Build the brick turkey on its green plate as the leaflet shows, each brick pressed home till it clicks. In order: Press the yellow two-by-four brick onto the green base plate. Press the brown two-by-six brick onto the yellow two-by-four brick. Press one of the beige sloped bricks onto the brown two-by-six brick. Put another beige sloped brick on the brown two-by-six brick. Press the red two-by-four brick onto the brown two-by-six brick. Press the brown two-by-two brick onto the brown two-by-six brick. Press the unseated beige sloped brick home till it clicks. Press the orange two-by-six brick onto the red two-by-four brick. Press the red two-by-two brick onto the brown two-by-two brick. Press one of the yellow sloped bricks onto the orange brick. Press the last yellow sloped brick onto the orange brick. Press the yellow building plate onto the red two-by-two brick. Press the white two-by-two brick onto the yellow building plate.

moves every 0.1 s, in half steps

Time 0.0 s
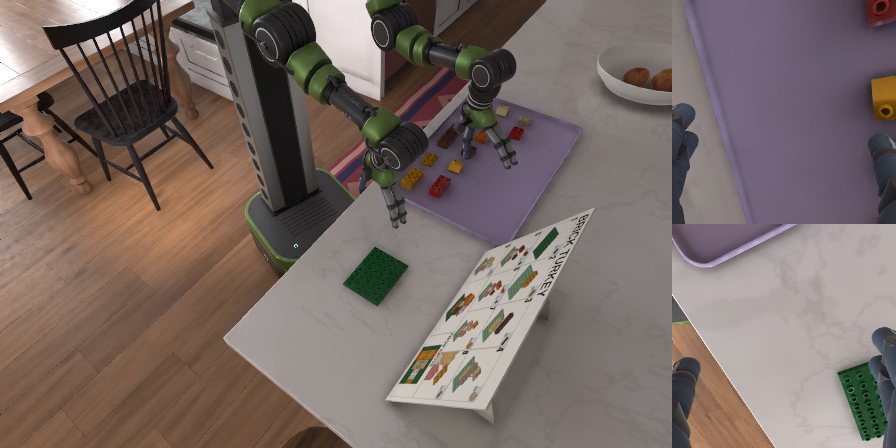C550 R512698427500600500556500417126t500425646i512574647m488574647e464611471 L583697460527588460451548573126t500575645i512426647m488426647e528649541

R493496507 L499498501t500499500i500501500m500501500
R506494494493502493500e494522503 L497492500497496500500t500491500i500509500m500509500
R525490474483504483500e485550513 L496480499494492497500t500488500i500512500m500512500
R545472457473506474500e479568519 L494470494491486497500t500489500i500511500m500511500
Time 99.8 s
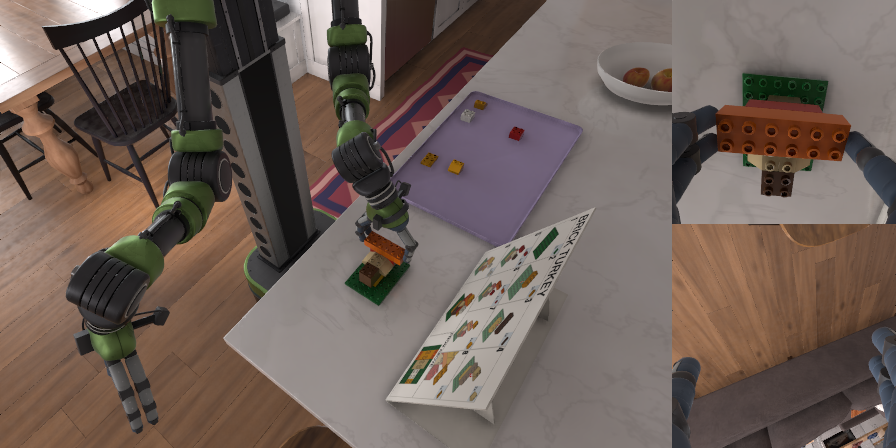C550 R403670308496588452569468436126t500425646i512574647m488574647e422646405 L513694392500600501578501437094t500554645i512444647m488444646e497645489

L501454506500498500500t500503500i500496500m500496500
L513444520500490500500t500509500i500493500m500493500
L532444537500480500500t500507500i500496500m500497500
L558456564500470500500i500499500
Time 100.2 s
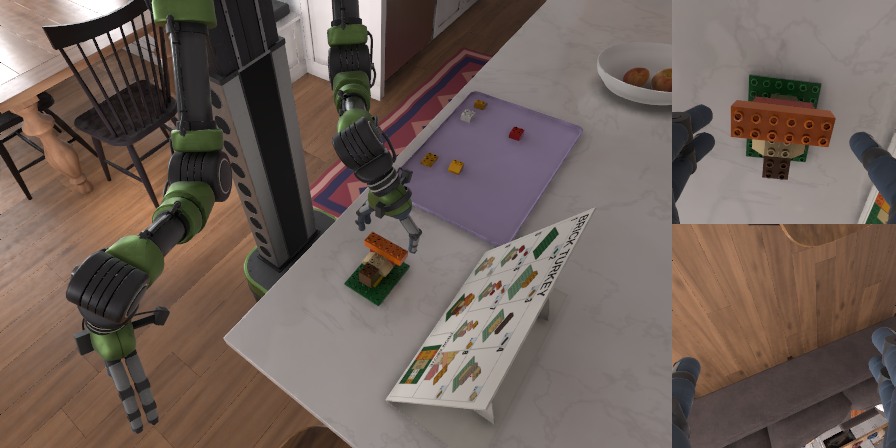C550 R403670308496588452569468436126t500425646i512574647m488574647e422646405 L515685395500600501581501441106t500561645i512438647m488438647e497645490

L579472586500462500500t500501500
L593488602500458500500
L597496606500458500500
L597502606500458500500
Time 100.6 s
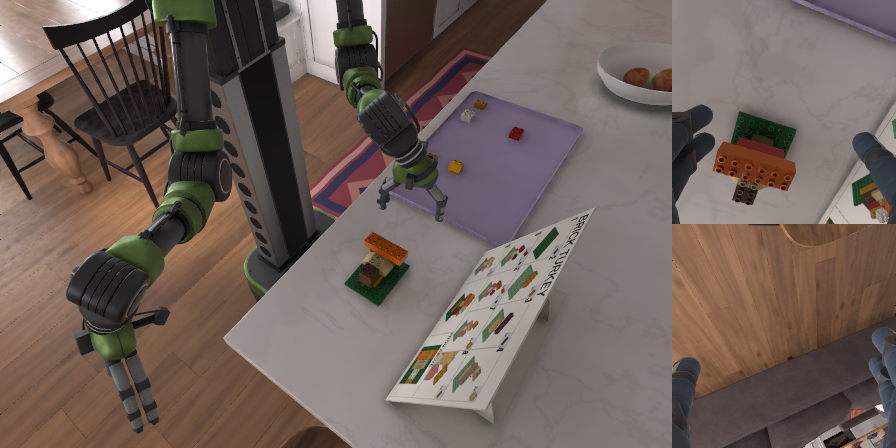C550 R403670309496588452569468436126t500425646i512574647m488574647e422646405 L530682410499600500592501462107t500562645i512439647m488439647e502650499

L597506606502458499500
L597508606502456499500
L596512605502456499500
L596514605500456500500
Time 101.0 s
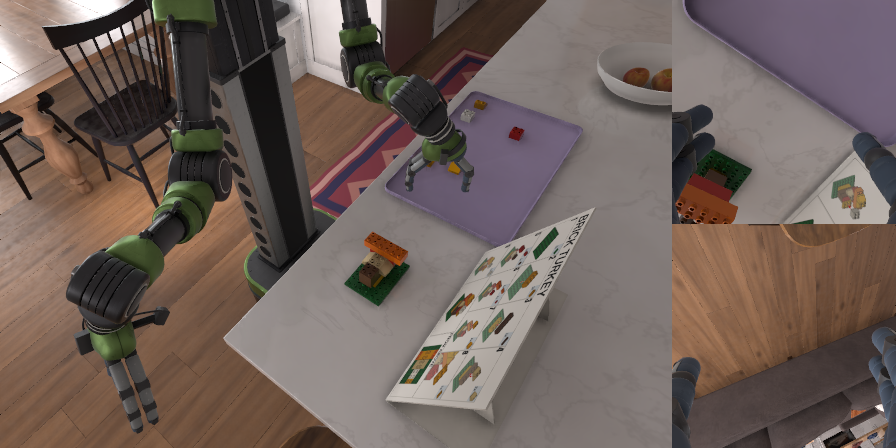C550 R403670309496588452569468436126t500425646i512574647m488574647e422646405 L544683425499600500599501483107t500562645i512439647m488439647e506655509

L596518605500458500500
L597518606500458500500
L596518605502458499500
L597518606502456499500
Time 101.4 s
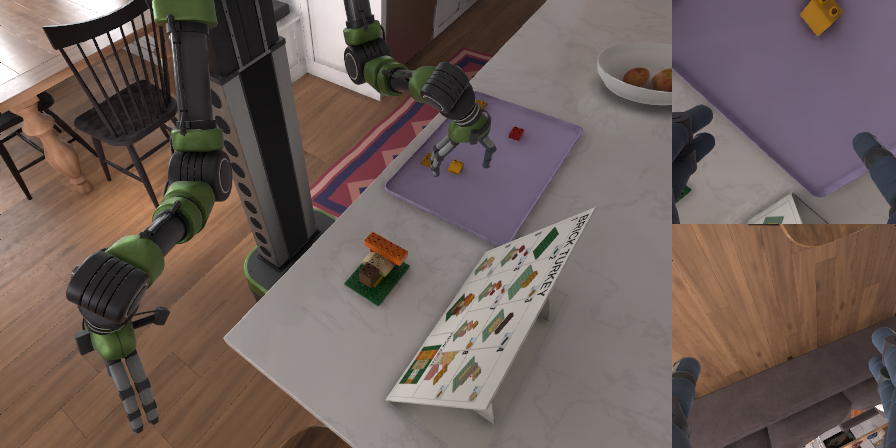C550 R403670309496588452569468436126t500425646i512574647m488574647e422646405 L563686445499600500599501512107t500562645i512439647m488439647e509657517

L596516605501456497500
L596518605501456497500
L596518605501458497500
L596518605502458499500
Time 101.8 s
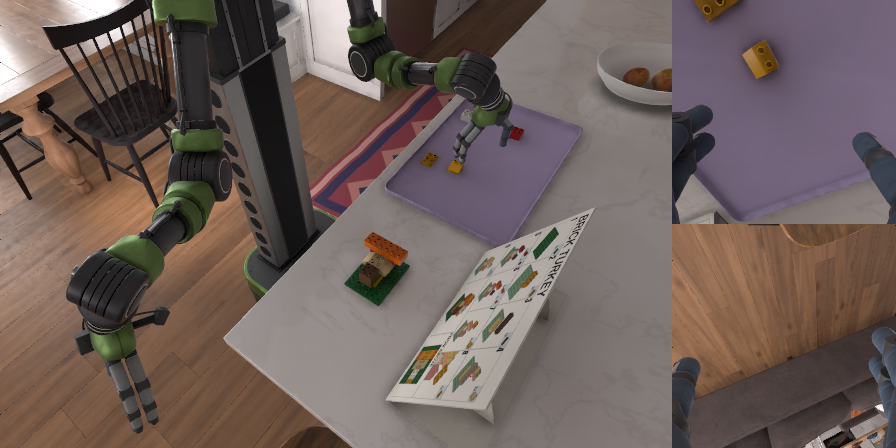C550 R403670309496588452569468436126t500425646i512574647m488574647e422646405 L580690463499600500593501537107t500562645i512439647m488439647e513658522

L596518605500458500500
L596518605500456500500
L596518605499456498500
L596520605501458497500
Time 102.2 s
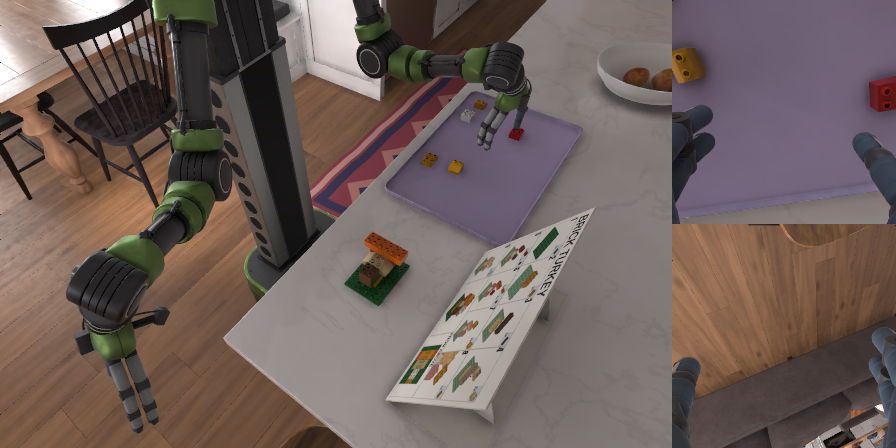C550 R403670309496588452569468436126t500425646i512574647m488574647e422646405 L595693478499600499582501557107t500562645i512439647m488439647e519657524

L594524604502458499500
L584532591502462499500
L567538577502466499500
L544540551501476497500
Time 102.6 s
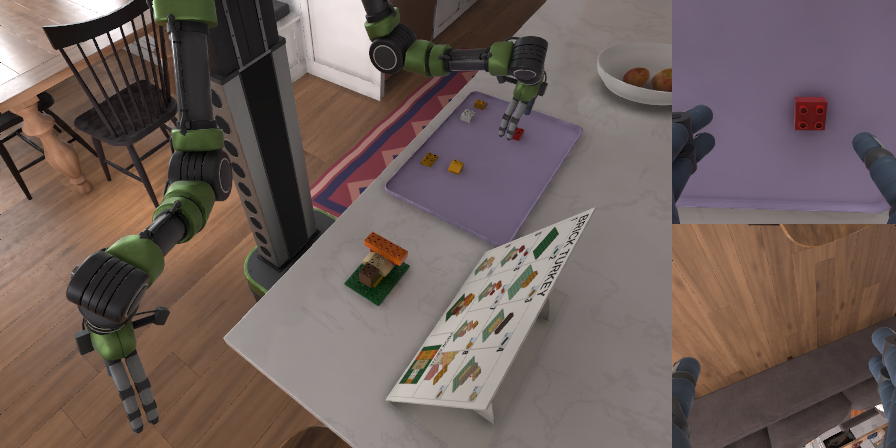C550 R403670309496588452569468436126t500425646i512574647m488574647e422646405 L612698496499600500564501577107t500562645i512439647m488439647e527655526

L524538530501486497500
L508526511
L501512506500498500500
L499502503
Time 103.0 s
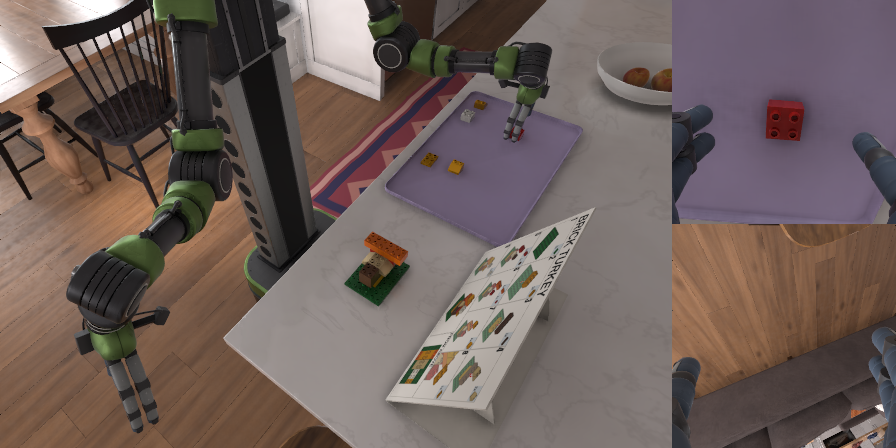C550 R403670309496588452569468436126t500425646i512574647m488574647e422646405 L615703499500600500559500580107t500562645i512439647m488439647e528654526

hold
hold
L501504502t500495500i500504500m500504500
L501508502t500487500i500512500m500512500
L499512503t500487500i500512500m500512500
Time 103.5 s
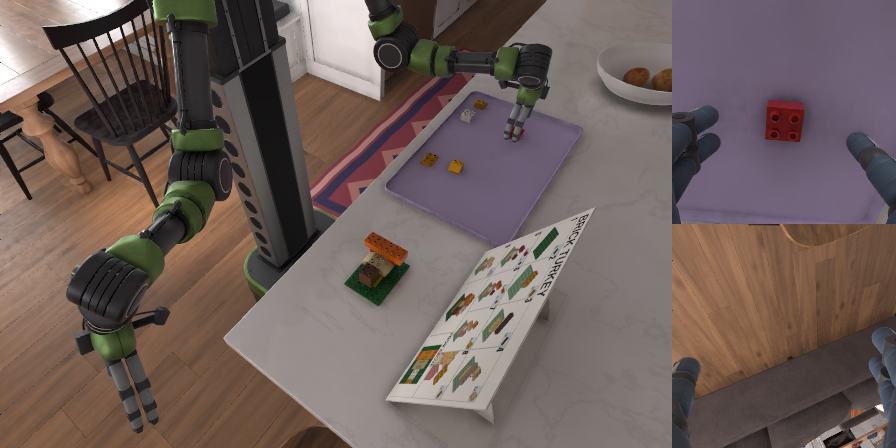C550 R403670309496588452569468436126t500425646i512574647m488574647e422646405 L615704499500600500559500580092t500555645i512446647m488446647e529654526

L499516503t500487500i500512500m500512500
L497520504t500487500i500512500m500512500
L499522503t500487500i500512500m500512500
L499520503t500488500i500512500m500512500
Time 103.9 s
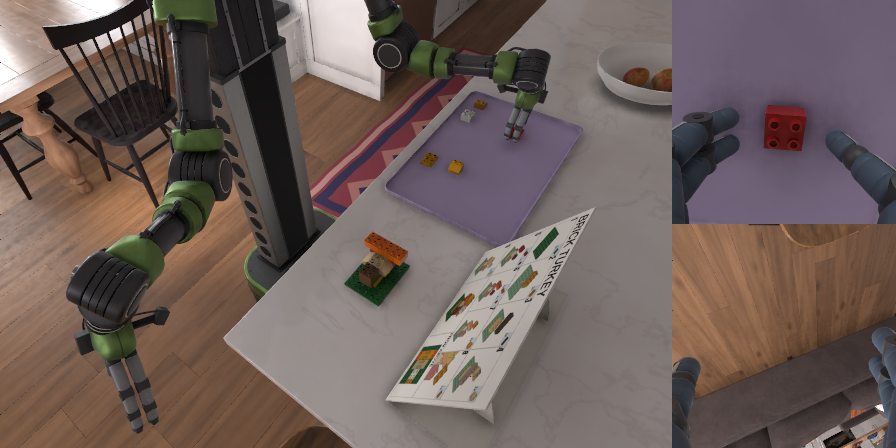C550 R403670309496588452569468436126t500425646i512574647m488574647e422646405 L615708499500600500559500580062t500539645i512460647m488460647e528654526

L499516503t500495500i500511500m500511500
L499510503t500495500i500505500m500505500
Lt500499500i500501500m500501500
Lt500492499i500504499m500504499
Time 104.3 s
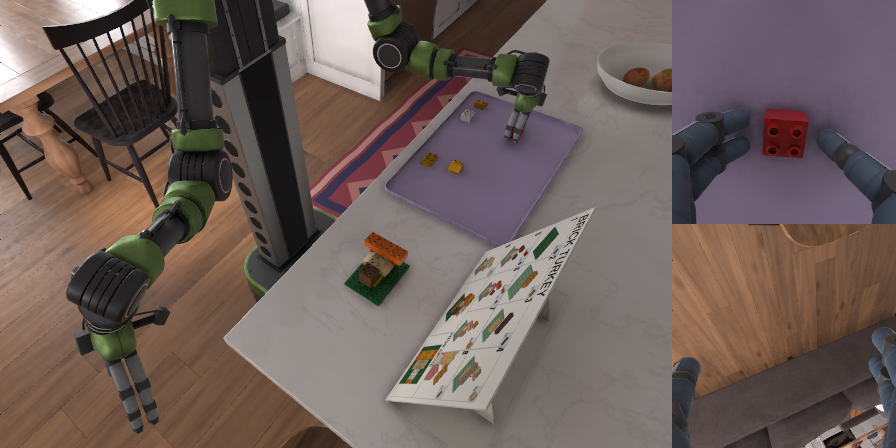C550 R403670309496588452569468436126t500425646i512574647m488574647e422646405 L615709499500600500559500580050t500534645i512467647m488467647e528654526

Lt500498500i500502500m500502500
Lt500494499i500506499m500506499
Lt500497500i500503500m500503500
Lt500489500i500511500m500511500
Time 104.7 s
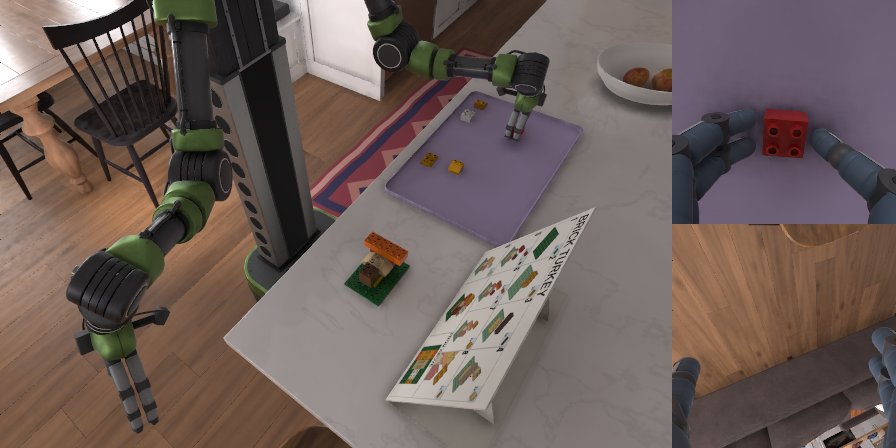C550 R403670309496588452569468436126t500425646i512574647m488574647e422646405 L615709499500600500559500580039t500528645i512471646m488472646e528654526

Lt500490501i500511501m500511501
Lt500497501i500504501m500504501
Lt500495499i500504499m500503499
Lt500486494i500510496m500510496
